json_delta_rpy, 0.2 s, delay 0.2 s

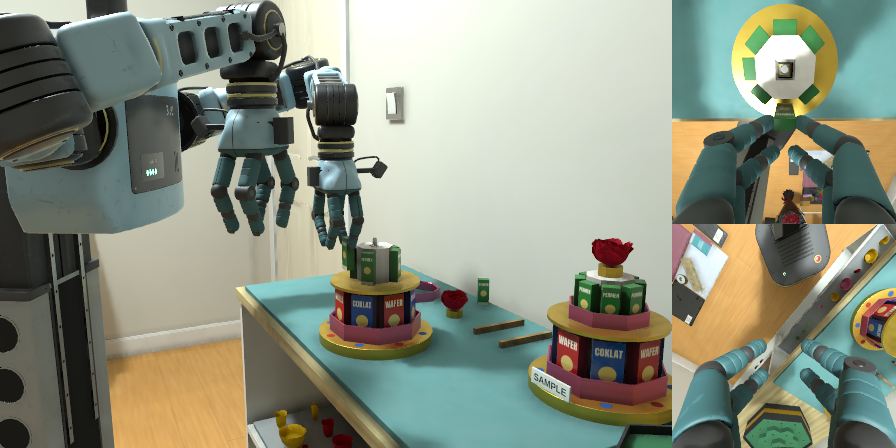R 326 -203 277, 0 0 -100, 36 93 0, 35, tips 19 -26 131, 19 25 131, -19 26 131, -19 -26 131. L 396 56 198, 0 0 -100, 48 -88 0, 18, tips 18 18 131, 19 -17 131, -19 -12 130, -19 12 130. Base. Camera 503 -898 398, -11 98 -18, 99 11 -2

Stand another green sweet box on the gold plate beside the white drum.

{"left": {"position": {"x": 1.9, "y": 0.5, "z": -9.8}, "rotation": {"roll": 0.1, "pitch": 0.0, "yaw": 0.5}, "grip": 0.03, "thumb": {"thumb_x": 0.0, "thumb_y": -2.0, "thumb_z": -1.0}, "index": {"index_x": 0.0, "index_y": 3.1, "index_z": -1.1}, "middle": {"middle_x": 0.0, "middle_y": 2.5, "middle_z": -1.0}, "ring": {"ring_x": 0.0, "ring_y": -2.7, "ring_z": -1.0}}}
